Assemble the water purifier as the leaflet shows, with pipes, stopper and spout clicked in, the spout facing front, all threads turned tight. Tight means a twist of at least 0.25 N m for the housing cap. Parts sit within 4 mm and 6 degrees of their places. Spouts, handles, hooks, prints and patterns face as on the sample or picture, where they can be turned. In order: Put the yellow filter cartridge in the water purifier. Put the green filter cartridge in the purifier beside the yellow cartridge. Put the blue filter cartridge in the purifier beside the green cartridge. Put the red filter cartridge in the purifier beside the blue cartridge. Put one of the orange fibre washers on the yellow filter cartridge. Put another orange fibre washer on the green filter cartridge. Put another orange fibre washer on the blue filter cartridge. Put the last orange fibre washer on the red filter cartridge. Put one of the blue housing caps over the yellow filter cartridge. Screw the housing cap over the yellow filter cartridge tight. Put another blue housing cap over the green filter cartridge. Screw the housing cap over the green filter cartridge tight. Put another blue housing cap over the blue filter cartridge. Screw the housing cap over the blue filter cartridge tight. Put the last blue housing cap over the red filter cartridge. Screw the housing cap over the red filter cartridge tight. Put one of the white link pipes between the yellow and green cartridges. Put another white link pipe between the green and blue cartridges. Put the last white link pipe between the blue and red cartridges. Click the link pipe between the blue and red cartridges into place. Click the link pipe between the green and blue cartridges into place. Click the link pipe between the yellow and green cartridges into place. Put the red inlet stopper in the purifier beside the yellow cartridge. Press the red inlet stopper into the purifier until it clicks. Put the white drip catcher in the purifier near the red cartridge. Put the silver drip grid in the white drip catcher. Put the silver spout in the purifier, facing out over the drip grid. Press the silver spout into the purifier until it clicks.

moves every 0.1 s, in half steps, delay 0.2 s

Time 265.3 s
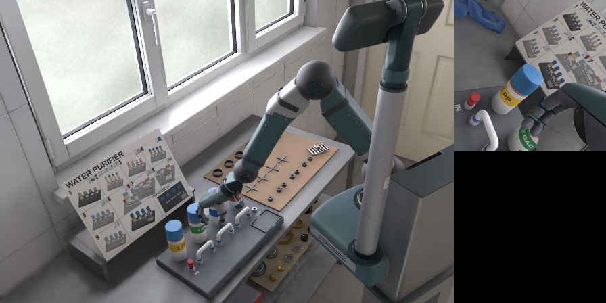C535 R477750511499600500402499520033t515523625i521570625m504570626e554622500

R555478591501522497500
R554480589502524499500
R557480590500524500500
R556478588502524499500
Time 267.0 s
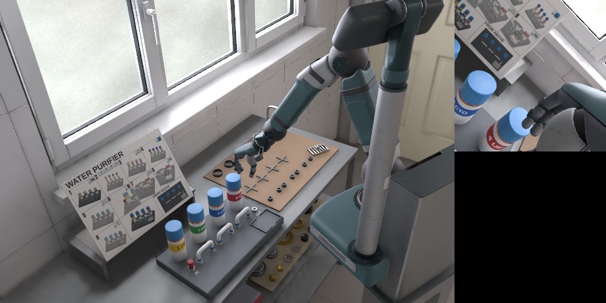C535 R506737556500600500420500560033t515523625i521570625m504570625e574614510

R505496497 B465502444
R503500501500500500500 B471502454
B484501470
R497502504
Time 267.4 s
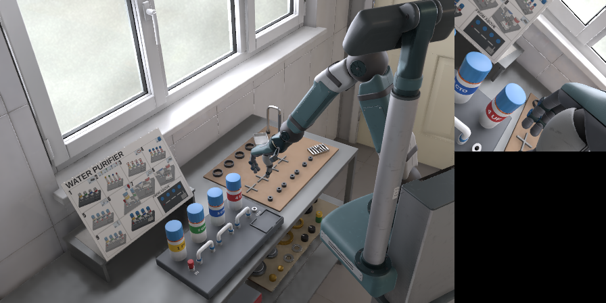C535 R522736555500600500427500568033t515523625i521570625m504570625e584614502

R497502504 B499501498
B498501500
B497501498
B496501496
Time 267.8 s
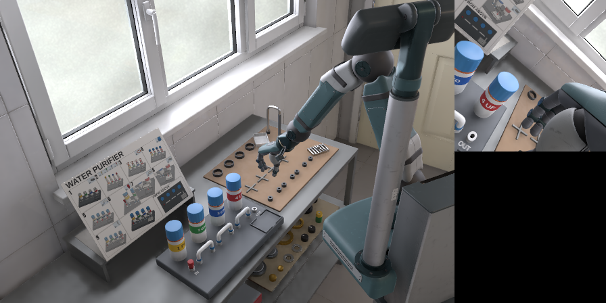C535 R527737557500600500430500571033t515523625i521570625m504570625e587614500

B494501494
B493501492
B493501491
B493501490
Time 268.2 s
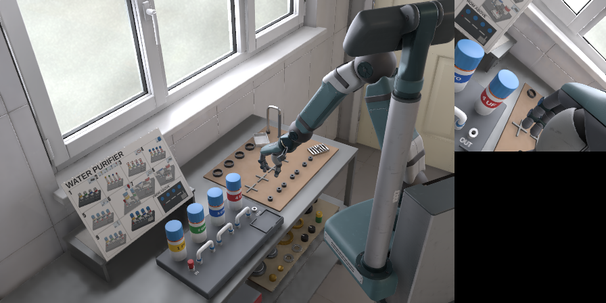C535 R529737556500600500431500572033t515523625i521570625m504570625e588614499

B492501489
B491501488
B490501488
B490501488
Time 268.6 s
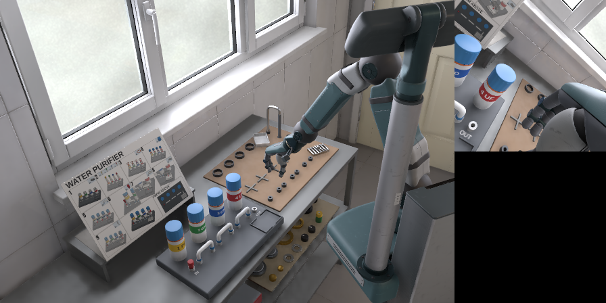C535 R533737556500600500433500575033t515523625i521570625m504570625e591614497

B490501488
B490501487
B490501487
B489501487
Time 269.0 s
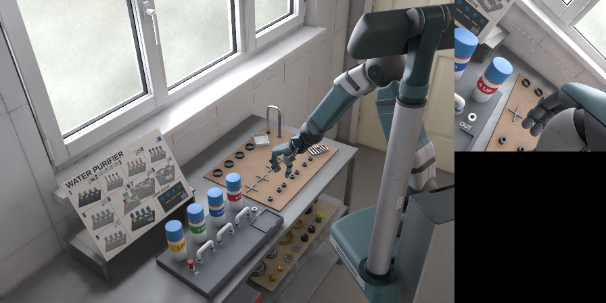C535 R539737555500600500436500577033t515523625i521570625m504570625e594614494

B489501487
B490501487
B490501488
B490501488
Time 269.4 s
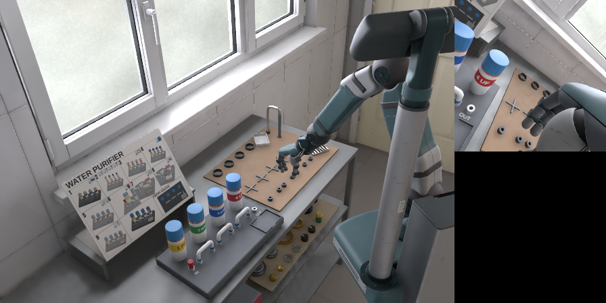C535 R544737553500600500440500580033t515523625i521570625m504570625e597614490

B491501489
B492501490
B492501490
B493501491
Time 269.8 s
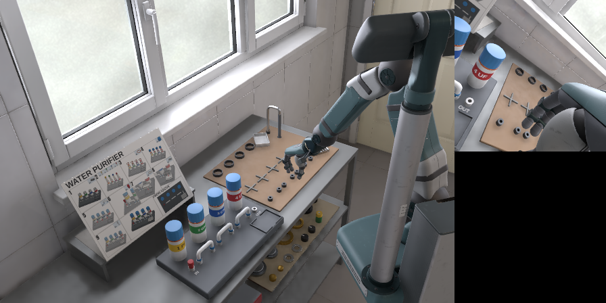C535 R549737552500600500443500582033t515523625i521570625m504570625e599614487

B494501492
B494501493
B495501493
B496501495
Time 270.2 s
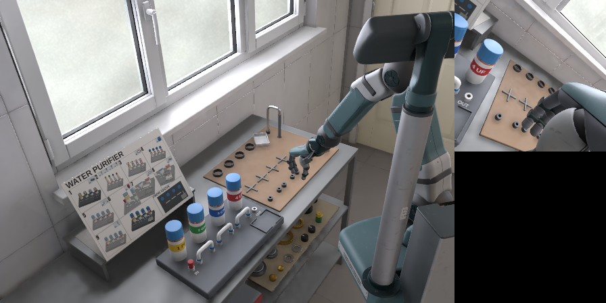C535 R553737551500600500445500584033t515523625i521570625m504570625e601614484

B497501496
hold
hold
hold
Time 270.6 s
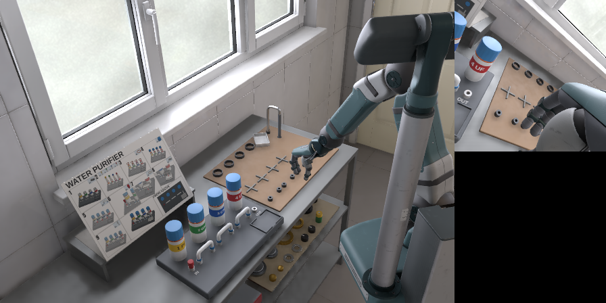C535 R555737550500600500446500584033t515523625i521570625m504570625e602614483

B499501498
hold
B499501498
B498501497
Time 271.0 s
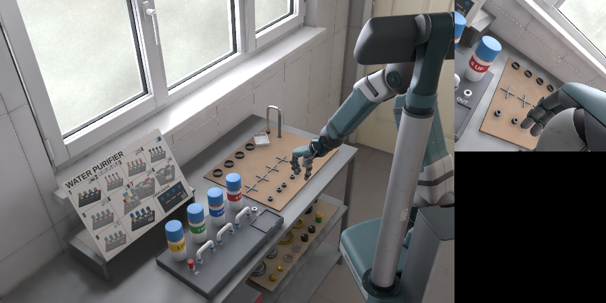C535 R555737550500600500446500584033t515523625i521570625m504570625e602614483

B497501496
B497501497
B497501497
B497501496
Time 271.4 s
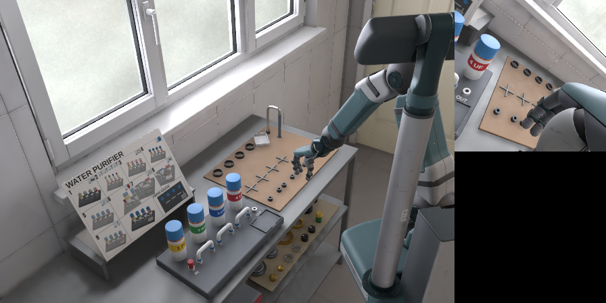C535 R556737550500600500447500585033t515523625i521570625m504570625e603614482

B496501496
B496501495
B495501495
B495501495
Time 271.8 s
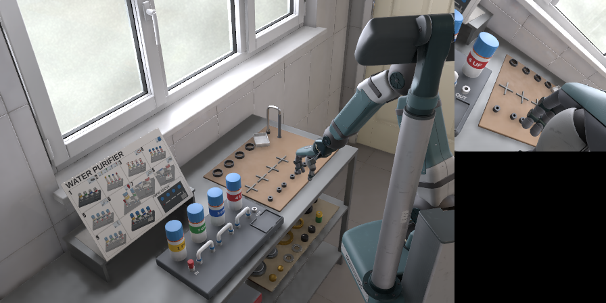C535 R558737550500600500449500586033t515523625i521570625m504570625e604614481

B495501495
B495501494
B495501494
B495501494
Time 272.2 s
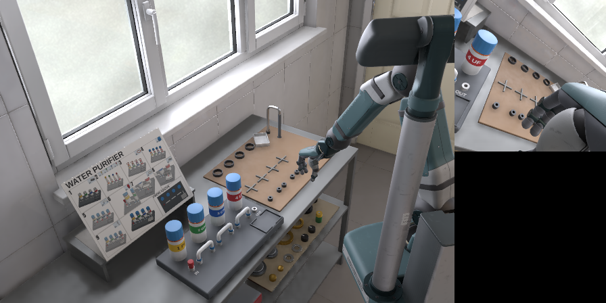C535 R561737549500600500450500587033t515523625i521570625m504570625e605614479

B504501506
B510503515
B510503509
hold
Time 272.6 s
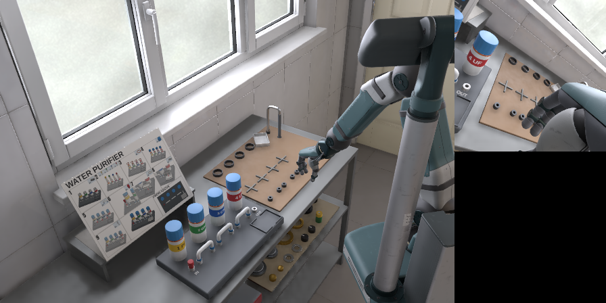C535 R558737548500600500448500585033t515523625i521570625m504570625e605614479

hold
hold
hold
hold
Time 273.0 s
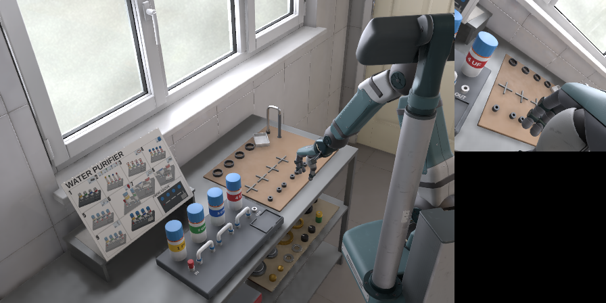C535 R558737550500600500449500586033t515523625i521570625m504570625e604614481

hold
hold
hold
hold
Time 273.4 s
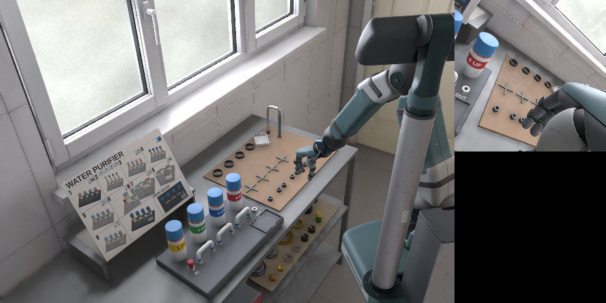C535 R558737550500600500448500586033t515523625i521570625m504570625e604614481

B500500500
hold
hold
hold
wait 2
